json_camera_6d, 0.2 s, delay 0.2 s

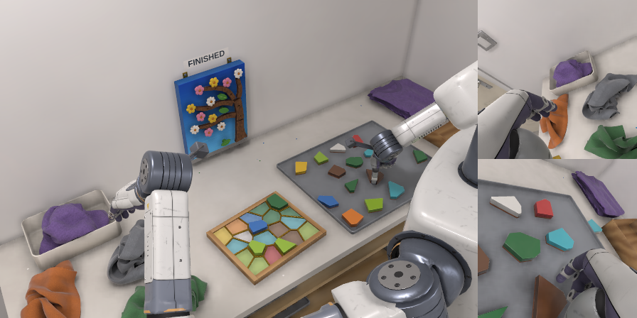R 448 45 1485, 4 77 64, 35 -61 71, 42, tips 15 7 125, 15 86 126, 6 43 74, -10 40 66, -21 39 60. L -183 128 915, 5 77 63, 79 36 -49, 96, tips 15 12 123, 21 -106 124, 4 -106 125, -12 -107 122, -28 -104 102. Base. Camera 1028, -5 -77 -63
{"right": {"position": [0.448, 0.045, 1.485], "rotation": [-0.936, -0.191, 0.296, 0.349, -0.611, 0.710], "gripper": 0.042, "thumb": [0.015, 0.007, 0.125], "index": [0.015, 0.086, 0.126], "middle": [0.006, 0.043, 0.074], "ring": [-0.010, 0.040, 0.066], "little": [-0.021, 0.039, 0.060]}, "left": {"position": [-0.183, 0.128, 0.915], "rotation": [0.610, -0.525, 0.594, 0.791, 0.359, -0.495], "gripper": 0.096, "thumb": [0.015, 0.012, 0.123], "index": [0.021, -0.106, 0.124], "middle": [0.004, -0.106, 0.125], "ring": [-0.012, -0.107, 0.122], "little": [-0.028, -0.104, 0.102]}, "base": [0.000, 0.000, 0.000]}

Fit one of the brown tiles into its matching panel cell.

{"right": {"position": [0.448, 0.052, 1.491], "rotation": [-0.936, -0.192, 0.294, 0.349, -0.611, 0.711], "gripper": 0.042, "thumb": [0.015, 0.007, 0.125], "index": [0.015, 0.086, 0.126], "middle": [0.006, 0.043, 0.075], "ring": [-0.010, 0.040, 0.066], "little": [-0.022, 0.039, 0.059]}, "left": {"position": [-0.183, 0.128, 0.915], "rotation": [0.610, -0.525, 0.594, 0.791, 0.359, -0.495], "gripper": 0.096, "thumb": [0.015, 0.012, 0.123], "index": [0.021, -0.106, 0.124], "middle": [0.004, -0.106, 0.125], "ring": [-0.012, -0.107, 0.122], "little": [-0.028, -0.104, 0.102]}, "base": [0.000, 0.000, 0.000]}
